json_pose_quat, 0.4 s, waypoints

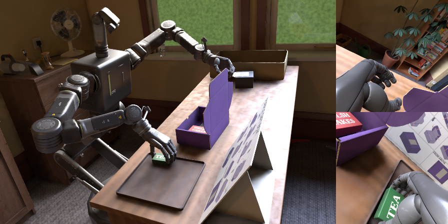R 464 -263 802, 0 0 -100, 100 7 0, 69, tips 15 1 124, 21 86 125, 4 83 125, -12 85 121, -27 81 109. L 598 239 998, 37 -83 -41, -91 -41 2, 32, tips 15 -23 124, 21 -70 126, 4 -70 125, -12 -70 121, -27 -72 109. Base. Camera 933 -1063 1446, -42 80 -43, 90 41 -12
{"right": {"position": [0.464, -0.263, 0.802], "rotation": [0.001, -0.680, -0.733, 0.002], "gripper": 0.069, "thumb": [0.015, 0.001, 0.124], "index": [0.021, 0.086, 0.125], "middle": [0.004, 0.083, 0.125], "ring": [-0.012, 0.085, 0.121], "little": [-0.027, 0.081, 0.109]}, "left": {"position": [0.598, 0.239, 0.998], "rotation": [0.301, 0.709, -0.452, 0.450], "gripper": 0.032, "thumb": [0.015, -0.023, 0.124], "index": [0.021, -0.070, 0.126], "middle": [0.004, -0.070, 0.125], "ring": [-0.012, -0.070, 0.121], "little": [-0.027, -0.072, 0.109]}, "base": [0.000, 0.000, 0.000]}

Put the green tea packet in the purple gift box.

{"right": {"position": [0.464, -0.262, 0.808], "gripper": 0.050, "thumb": [0.015, 0.015, 0.125], "index": [0.021, 0.078, 0.125], "middle": [0.004, 0.080, 0.125], "ring": [-0.012, 0.083, 0.122]}, "left": {"index": [0.022, -0.070, 0.126], "ring": [-0.012, -0.071, 0.122]}}
